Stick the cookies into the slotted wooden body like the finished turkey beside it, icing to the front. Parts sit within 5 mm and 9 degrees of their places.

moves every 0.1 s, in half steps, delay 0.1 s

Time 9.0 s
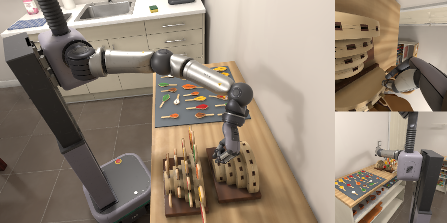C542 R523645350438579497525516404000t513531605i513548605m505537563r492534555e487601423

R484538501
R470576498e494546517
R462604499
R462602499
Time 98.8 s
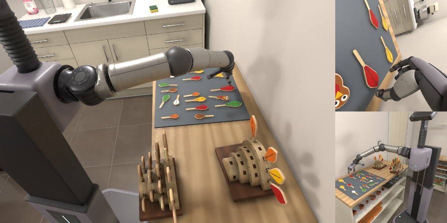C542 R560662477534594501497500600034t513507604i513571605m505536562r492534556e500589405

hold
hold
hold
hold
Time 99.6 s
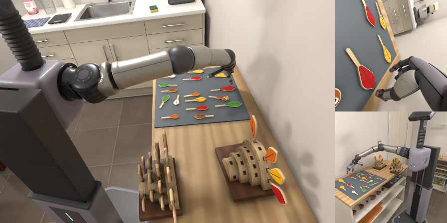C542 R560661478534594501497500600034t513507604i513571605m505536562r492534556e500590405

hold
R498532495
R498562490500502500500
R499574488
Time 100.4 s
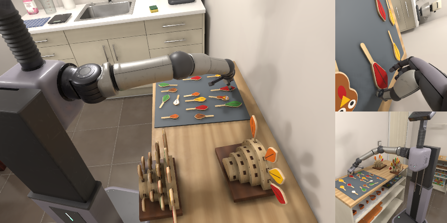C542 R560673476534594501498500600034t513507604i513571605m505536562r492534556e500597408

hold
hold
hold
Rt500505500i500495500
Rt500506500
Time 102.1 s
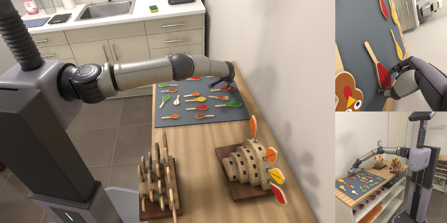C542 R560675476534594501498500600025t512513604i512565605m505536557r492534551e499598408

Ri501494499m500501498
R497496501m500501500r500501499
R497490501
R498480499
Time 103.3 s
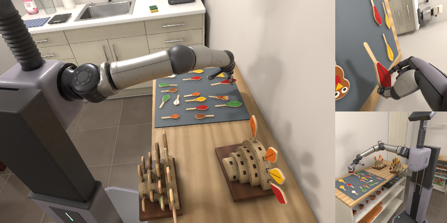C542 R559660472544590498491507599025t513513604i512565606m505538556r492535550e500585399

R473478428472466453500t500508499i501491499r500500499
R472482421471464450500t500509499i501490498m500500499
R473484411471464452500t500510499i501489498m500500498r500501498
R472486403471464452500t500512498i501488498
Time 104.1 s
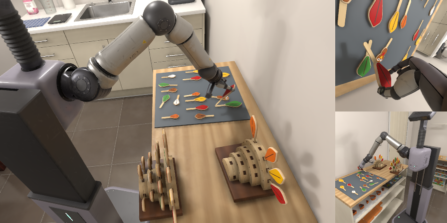C542 R551655444585553501469548582025t513513604i512564605m505538553r492536548e485555412

R472488403471466447500
R474490404472464448500e480516557
R475492407472464448500e497528541
R478494411471464450500e510538530
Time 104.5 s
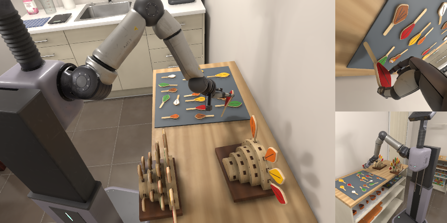C542 R548653429595529513470568567025t513514604i512564605m505538553r492536548e481557424

R480496416470466449500e518548522
R481498421470466449500e528556512
R485502428471464447500t500508499i502491499r499500499
R490504430473466451500t499505499i501494499m500500501r499500500
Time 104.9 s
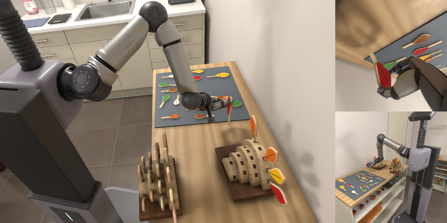C542 R545652417596505529481585549025t513513604i512564605m505538553r492536547e484565427

R500510433475468456500m500500502r500499501
R513514439479476465500r500499502
R527516446487484478500t500507500i500495500m500500502
R531516460
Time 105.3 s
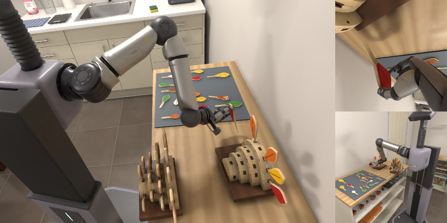C542 R546653407590490543493593536026t512513604i513565605m505537555r491535549e491576423

R531514473498498495500
R523510485
Rt501505499i501493499r500500501
hold
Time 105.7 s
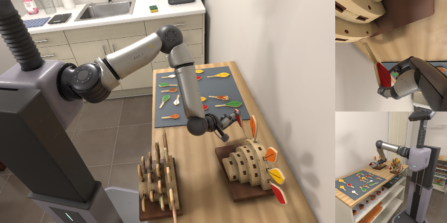C542 R551655403589488544495593535025t512514605i512566606m505537556r491535549e493579420

hold
hold
R498498499502502501500
R498500499501504503500
hold
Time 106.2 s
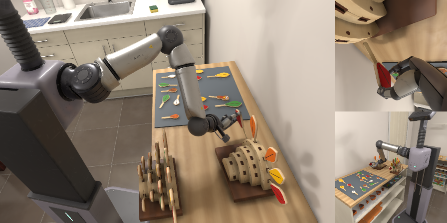C542 R551656403589488544495593536026t513513604i513565605m505537556r491535550e494579420

R499500497
R499502493
R500502491
R500502491
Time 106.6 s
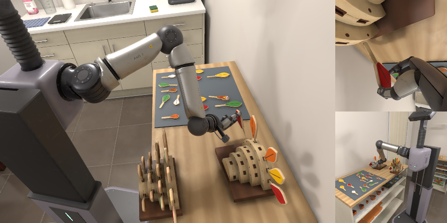C542 R551656403590489543494593536026t513513604i513565605m505537556r491535550e494579420

R498500495
hold
hold
hold
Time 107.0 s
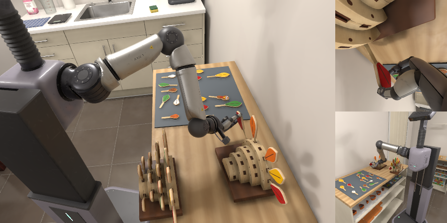C542 R551656402590489543494593536026t513513604i513565605m505537556r491535550e494580419

R498504490503500499500
R499508479
R502512470e515514470
R503512468
R502508474
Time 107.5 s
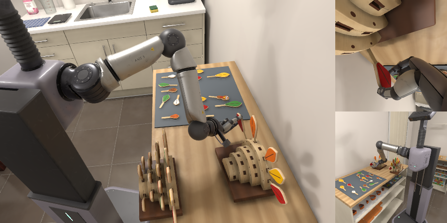C542 R552658398590488542495593537026t513513604i513565605m505537556r491535550e496582416

R499504484t500505500i500496500
R498502495t500502500i500499500
R498502499t500499500i500501500
R499502502t500498500i500502500
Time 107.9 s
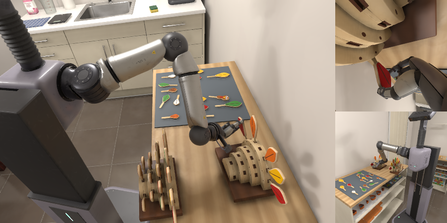C542 R552659396590488543495593537026t512512605i513566606m505537556r491535550e497583414

Rt500496500i500503500
hold
Rt500498500i500502500m500500501r500500501
Rm500499504r500499503
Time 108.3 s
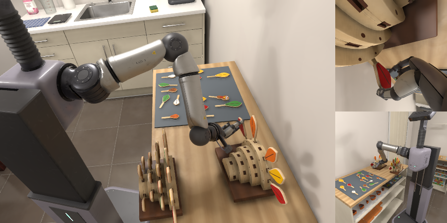C542 R552659396590488543495593537032t512509605i513569606m505537556r491535550e497583414

Ri500501500m500500504r500499504
R496498504m500500504r500499504
R494496508m500500503
R485492512
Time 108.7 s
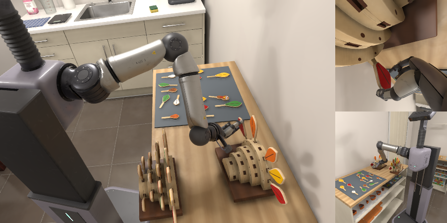C542 R552659396590488543495593537032t512509604i513569606m505537561r491534554e497583414

R475490514m500500502
R460490518m500500501
R450490524
R447490543504500513500r500500501
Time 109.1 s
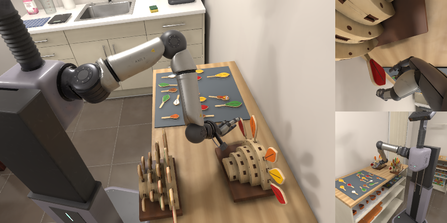C542 R547658399590488542495593537032t512509604i513569606m505537562r491534555e495581417

R455488563511500528500t500499500i500502500e471456535
R470488572519504543500
R485488575523506552500
R497490577525510557500
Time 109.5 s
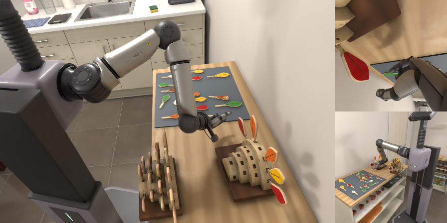C542 R541657409591502541478587545033t512508604i512571606m505537562r491534556e490573423

R504490581526512560500
R511492586526514560500
R513492589526518560500
R518492594526522560500
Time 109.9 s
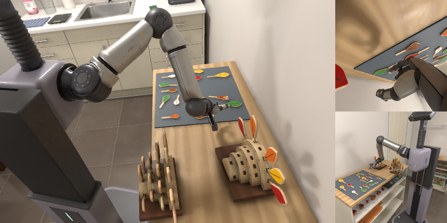C542 R543657422589527536456568559033t512508604i512571606m505537562r491534556e485566425

R522494594524524559500
R526494596523528556500e496482491
R528496597523530556500
R530496596521534555500
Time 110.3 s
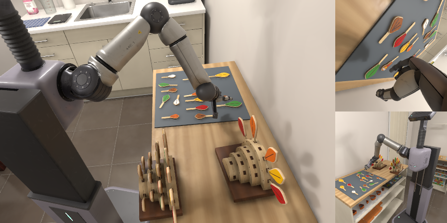C542 R546657437581550529447543573033t512508604i512571606m505537562r491534556e484562424

R530496596520536555500
R532498592518538554500
R533498590516540553500
R533500586515542550500
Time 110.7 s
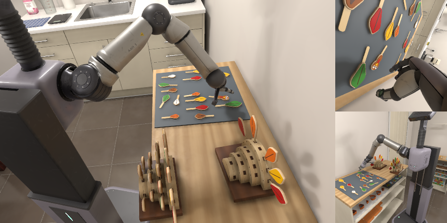C542 R552658452568571520454520587033t512508604i512571606m505537562r491534556e485565425

R531502581513546549500
R528502574510548547500
R527504567508548547500
R524504559506546541500
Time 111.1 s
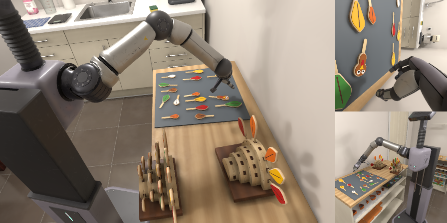C542 R556659464551586509474505596033t512508604i512571606m505537562r491534556e486572429

R520506550504542536500
R516508539502534528500
R513510531502524519500
R508508520501514512500
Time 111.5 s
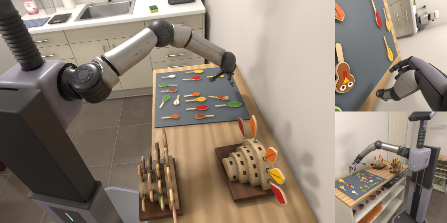C542 R559661472536593502494501600033t512508604i512571606m505537562r491534556e486580433

R502504510
hold
hold
hold
B501500500
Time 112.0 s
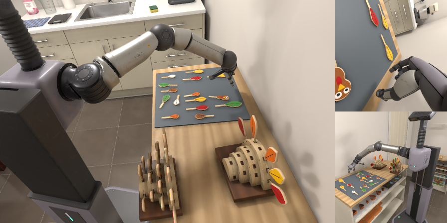C542 R560662473534594501497500600033t512508604i512571606m505537562r491534556e486582434

B509502500
B523506500
B538510500
B549512500
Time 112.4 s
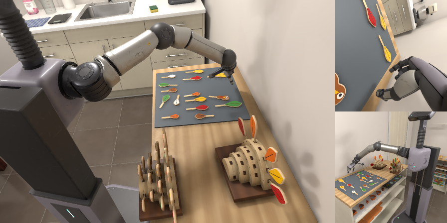C542 R560661480534594502497499600033t512508604i512571606m505537562r491534556e486582442

B555513500
B553513500
B545512500
B532508500
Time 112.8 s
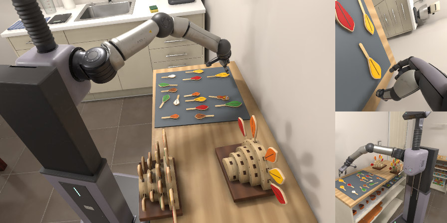C542 R560662505534594501496501600033t512508604i512571606m505537562r491534556e486582465

B517504500
hold
hold
hold
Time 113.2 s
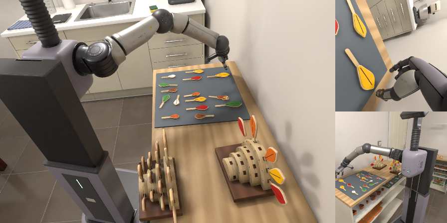C542 R560661508534594501497500600033t512508604i512571606m505537562r491534556e486582469

hold
hold
hold
hold
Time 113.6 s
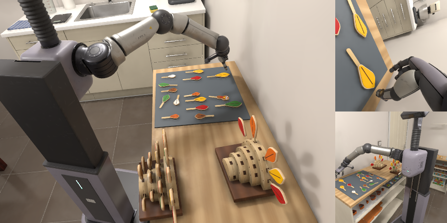C542 R559662508534594501496500600033t512508604i512571606m505537562r491534556e486582469

hold
R497530492
R496560489
R497572487
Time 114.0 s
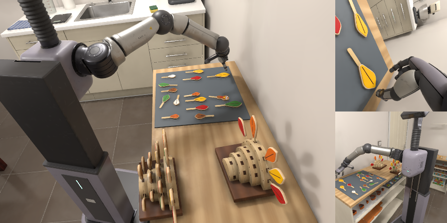C542 R559665508534594501497500600033t512508604i512571606m505537562r491534556e487585469

R500558491
R498538495
R496522498501500498500
R496512500
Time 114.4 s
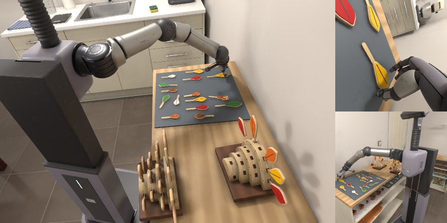C542 R559674507534594501497500600033t512508604i512571606m505537562r491534556e488591468

R497506501
hold
hold
hold
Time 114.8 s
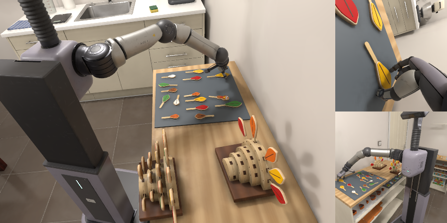C542 R559675507534594501497500600033t512508604i512571606m505537562r491534556e488592468

Rt500504500i500497500
Rt500505500i500496500
hold
Rt500504500i500495500
Rt500504500i500495500
Rt501500500i500498500
Rt500504500i500496500r500500499
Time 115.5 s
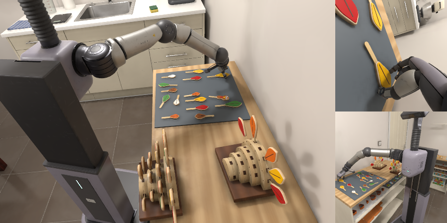C542 R559675507534594501497500600027t513512605i512566606m505537562r491534556e488592468

Rt501508499i501492499m500500498r500500498
Rt500512498i501489498m500500497
Rr500500497
Rt500513498i501488498m500500497
Rt501513498m500500497r500500498
Rr500500498
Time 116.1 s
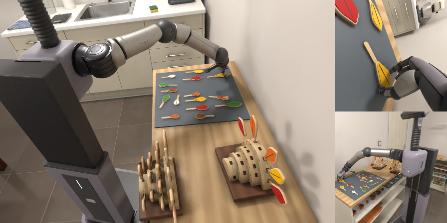C542 R559675507534594501497500600024t512514604i512565605m505537558r491534552e488592468

Rm500500497r500500498
hold
R498494499m500500498r500501498
R498488499m500500498r500501498
R498480499
R496468498m500501498r500501498
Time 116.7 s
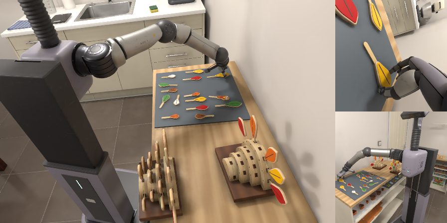C542 R560674507534594501497500600024t512514604i512565605m505537554r491535549e488591468

R496460498
R496452498
R496452485498498495500
R493458461495494484500
